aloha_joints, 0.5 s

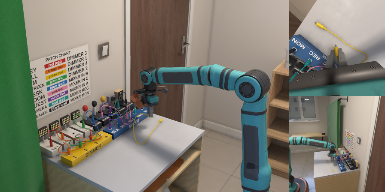R joints -18 4 100 -2 76 -63, 662 192 89, -1 -4 -100, -99 14 0, 12. Camera -710 1126 949, 76 -50 -41, -54 -84 2
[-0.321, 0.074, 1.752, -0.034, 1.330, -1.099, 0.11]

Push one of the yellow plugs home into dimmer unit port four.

[-0.359, 0.051, 1.779, 0.151, 1.149, -0.759, 0.00]
